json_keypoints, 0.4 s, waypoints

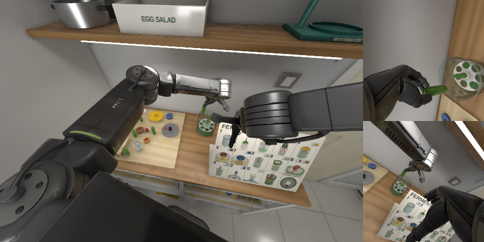R 402 -30 1217, 0 0 -100, 100 0 0, 81, tips 13 -10 103, 18 89 104, 3 90 105, -11 90 102, -24 88 86. L 643 116 1091, -2 51 -86, -99 14 11, 14, tips 13 -25 104, 20 -52 105, 6 -52 105, -8 -35 50, -18 -34 46. Base. Head 24 49. Camera 126 32 1538, 59 27 -76, 41 -91 0
{"right": {"points": [402.0, -29.8, 1337.0, 351.4, -29.8, 1217.2, 452.0, -29.8, 1216.9], "thumb": [12.5, -10.4, 103.3], "index": [17.7, 89.0, 104.3], "middle": [3.3, 89.6, 105.3], "ring": [-10.5, 89.9, 102.2], "little": [-23.7, 87.9, 85.7]}, "left": {"points": [645.8, 54.5, 1194.3, 626.3, 118.3, 1093.1, 659.8, 113.7, 1089.5], "thumb": [13.1, -25.3, 104.4], "index": [20.0, -51.6, 105.5], "middle": [5.6, -52.5, 104.8], "ring": [-8.2, -34.8, 50.4], "little": [-18.3, -33.7, 45.6]}, "base": [0.0, 0.0, 0.000], "head": [0.419, 0.860]}

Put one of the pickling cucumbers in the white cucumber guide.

{"right": {"points": [402.0, -29.8, 1337.0, 351.5, -29.9, 1217.1, 452.1, -30.0, 1216.9]}, "left": {"points": [643.3, 59.3, 1112.2, 633.0, 117.3, 1007.1, 652.9, 113.7, 1005.1], "thumb": [13.8, -30.3, 103.3], "index": [19.4, -48.5, 104.5], "middle": [5.5, -50.6, 103.9], "ring": [-8.3, -35.1, 50.9], "little": [-18.1, -33.7, 45.5]}, "base": [0.0, 0.1, 0.000]}
